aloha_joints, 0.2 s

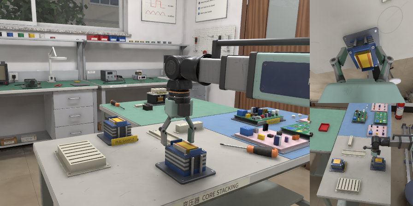R joints -5 91 56 56 0 -91 18, 620 50 79, 0 0 -100, -23 -97 0, 78. Torso joints 611. Base. Camera 25 510 343, 83 -52 -19, -53 -85 2
[-0.088, 1.580, 0.056, 0.056, -0.001, -1.580, 0.321, 0.81, 0.611, 0.000, 0.000, 0.000]

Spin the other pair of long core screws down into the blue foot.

[-0.088, 1.580, 0.056, 0.056, 0.000, -1.580, -0.118, 0.82, 0.611, 0.000, 0.000, 0.000]
